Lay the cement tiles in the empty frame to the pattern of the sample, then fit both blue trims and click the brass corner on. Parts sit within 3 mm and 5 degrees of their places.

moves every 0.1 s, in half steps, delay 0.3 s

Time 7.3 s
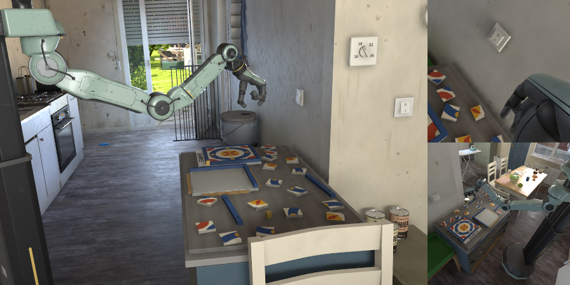C516 R536577665500600500588500547037t520518638i520595639m508552589r487548580e444565619

B503500564
B503500562
B503500559
B503500555
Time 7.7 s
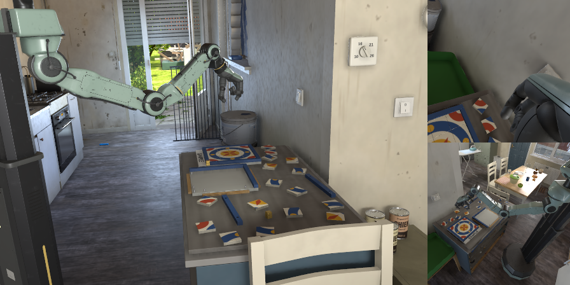C516 R513577704500600500577500564037t520518638i520595639m508552589r487548580e433565640

B503500550
B502500545
R501498497 B502500540
B502500535
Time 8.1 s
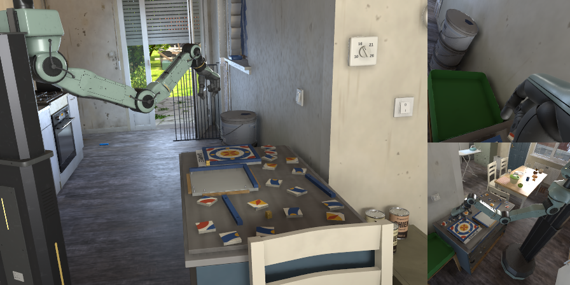C516 R486577733500600500564500577037t520518638i520595639m508552589r487548580e419565655

B502500529
R502500499 B501500523
B501500517
R503500497 B500500511
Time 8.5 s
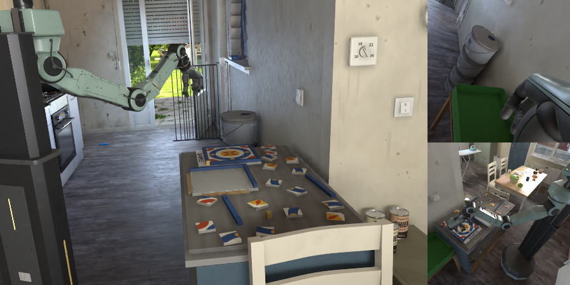C516 R465577750500600500553500585037t520518638i520595639m508552589r487548580e409565665

B501500504
B505500495
B514500484
B524499473
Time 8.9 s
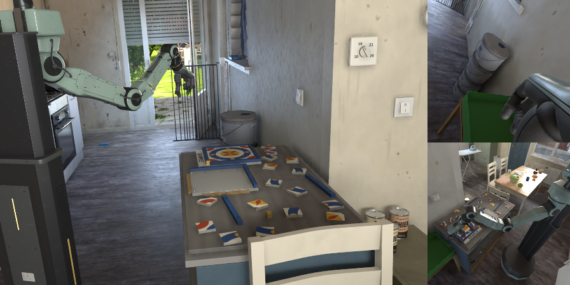C516 R456577757500600500549500587037t520518638i520595639m508552589r487548580e404565668

R506504504 B534499463
B541499457
B547498450
R502502499 B552497442
